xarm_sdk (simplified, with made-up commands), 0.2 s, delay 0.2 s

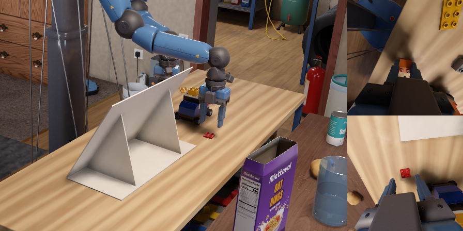R 590 -131 918, 0 0 -100, -100 -4 0, 53. L 308 58 879, 0 0 -100, 93 37 0, 31. Base. Camera 1268 -1771 1687, -41 82 -39, 88 47 7
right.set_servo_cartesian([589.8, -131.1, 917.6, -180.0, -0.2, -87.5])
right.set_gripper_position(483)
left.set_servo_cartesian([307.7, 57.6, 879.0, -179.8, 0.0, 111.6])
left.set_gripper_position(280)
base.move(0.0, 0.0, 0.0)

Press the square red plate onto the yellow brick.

right.set_servo_cartesian([589.9, -131.0, 917.7, -179.9, -0.2, -87.6])
left.set_servo_cartesian([308.5, 57.5, 893.2, -179.8, 0.0, 110.4])
left.set_gripper_position(2)
base.move(0.0, -0.1, 0.0)
